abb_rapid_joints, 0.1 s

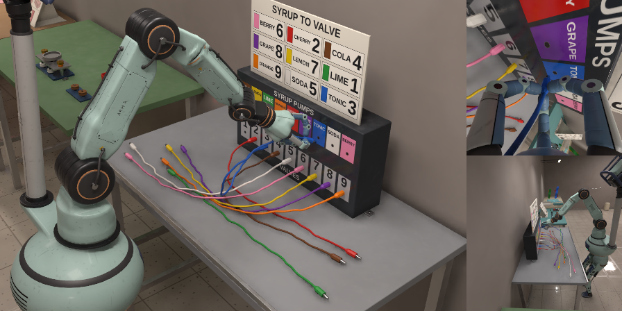R joints 6 22 114 38 -17 8, 627 -109 210, 76 -26 -60, 27 -71 65, 11, tips 0 -14 131, 15 5 132, -11 5 131. Torso joints 305. Base. Camera -477 -1204 1101, 52 68 -52, 79 -61 0
MoveAbsJ [5.6,22.2,113.6,37.8,-17.1,8.1], vmax, fine, tool0;
g_MoveTo 11.1;
Set_thumb [0.0,-13.6,131.2];
Set_index [14.6,5.3,131.8];
Set_middle [-10.6,4.6,130.8];
Set_torso [305.3];
Set_base [0.0,0.0,0.0];

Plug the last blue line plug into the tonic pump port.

MoveAbsJ [7.1,23.0,118.5,14.4,-27.5,29.9], vmax, fine, tool0;
g_MoveTo 0.0;
Set_thumb [0.0,-9.1,128.5];
Set_index [7.0,-0.3,126.0];
Set_middle [-6.2,3.6,128.2];
